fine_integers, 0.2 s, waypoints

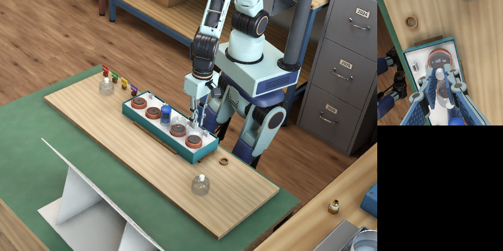R 409 250 158, 0 0 -100, 97 24 0, 15. Base. Camera 1220 1326 1230, -46 -63 -63, -84 53 9
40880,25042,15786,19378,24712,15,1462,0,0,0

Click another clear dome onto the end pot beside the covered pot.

40880,25043,15086,19408,24644,80,21,-7,-1,1
